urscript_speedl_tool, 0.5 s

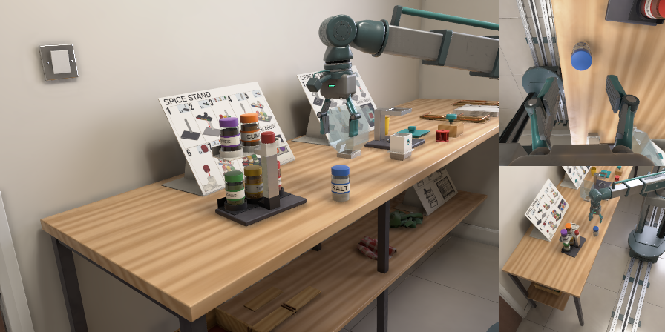R 199 214 1019, 0 100 0, -73 0 68, 66. Base. Camera 391, -2 27 96, 100 7 0

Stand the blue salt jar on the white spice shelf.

speedl(in_tool([-0.001, -0.001, 0.072, 0.00, 0.00, 0.00]), a=5)
rq_move(81)
set_base([0.000, 0.000, 0.000])
